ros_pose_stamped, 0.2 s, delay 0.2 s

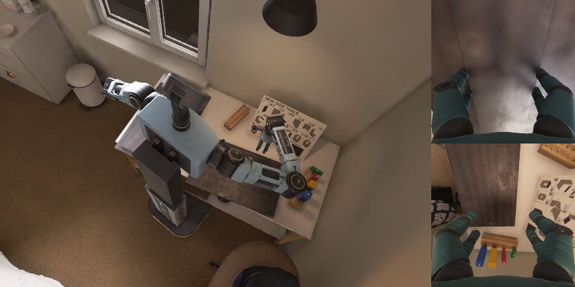R 390 -268 1105, 0 0 -100, 96 30 0, 85, tips 19 -50 131, 19 50 131, -19 50 131, -19 -51 131. L 195 308 798, 0 0 -100, -21 98 0, 103, tips 19 58 131, 19 -62 131, -19 -61 131, -19 58 131. Base. Camera -315 -355 2448, 36 19 -91, 62 -78 8
right_pose: {position: {x: 0.3899, y: -0.2683, z: 1.1048}, orientation: {x: -0.594, y: -0.805, z: -0.001, w: 0.000}}
right_gripper: {position: 0.0845}
right_thumb: {thumb_x: 0.0189, thumb_y: -0.0505, thumb_z: 0.1306}
right_index: {index_x: 0.0186, index_y: 0.0503, index_z: 0.1312}
right_middle: {middle_x: -0.0186, middle_y: 0.0502, middle_z: 0.1311}
right_ring: {ring_x: -0.0186, ring_y: -0.0506, ring_z: 0.1311}
left_pose: {position: {x: 0.1950, y: 0.3079, z: 0.7978}, orientation: {x: -0.104, y: 0.995, z: -0.002, w: 0.000}}
left_gripper: {position: 0.1029}
left_thumb: {thumb_x: 0.0186, thumb_y: 0.0576, thumb_z: 0.1306}
left_index: {index_x: 0.0186, index_y: -0.0615, index_z: 0.1312}
left_middle: {middle_x: -0.0186, middle_y: -0.0609, middle_z: 0.1307}
left_ring: {ring_x: -0.0186, ring_y: 0.0582, ring_z: 0.1311}
base: {forward: 0.0000, left: 0.0000, turn_left: 0.000}

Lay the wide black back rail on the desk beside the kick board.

right_pose: {position: {x: 0.3900, y: -0.2682, z: 1.1048}, orientation: {x: -0.594, y: -0.805, z: -0.001, w: 0.000}}
right_gripper: {position: 0.0840}
right_thumb: {thumb_x: 0.0189, thumb_y: -0.0503, thumb_z: 0.1306}
right_index: {index_x: 0.0186, index_y: 0.0505, index_z: 0.1313}
right_middle: {middle_x: -0.0186, middle_y: 0.0499, middle_z: 0.1312}
right_ring: {ring_x: -0.0186, ring_y: -0.0508, ring_z: 0.1311}
left_pose: {position: {x: 0.1947, y: 0.3075, z: 0.8230}, orientation: {x: -0.104, y: 0.995, z: 0.002, w: 0.000}}
left_gripper: {position: 0.0879}
left_thumb: {thumb_x: 0.0186, thumb_y: 0.0056, thumb_z: 0.1237}
left_index: {index_x: 0.0186, index_y: 0.0153, index_z: 0.1152}
left_middle: {middle_x: -0.0186, middle_y: 0.0170, middle_z: 0.1107}
left_ring: {ring_x: -0.0186, ring_y: -0.0168, ring_z: 0.1100}
base: {forward: 0.0000, left: -0.0001, turn_left: 0.000}
